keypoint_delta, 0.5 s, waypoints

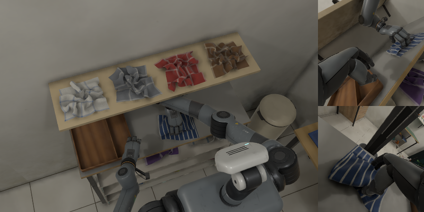R 122 1481 704, -3 100 9, 27 10 -96, 67, tips 17 4 124, 27 88 125, 6 88 125, -16 86 121. L -69 1423 553, 5 89 46, -8 46 -89, 26, tips 16 -26 123, 25 -68 125, 6 -68 124, -14 -68 121. Base. Camera 1501, 2 88 48, 100 -3 0

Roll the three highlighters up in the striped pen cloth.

R500500501503502486495499514t500507500i500498500m500499500r500498500 L500500501499502496500498504t500499500i500501500m500500500r500500500
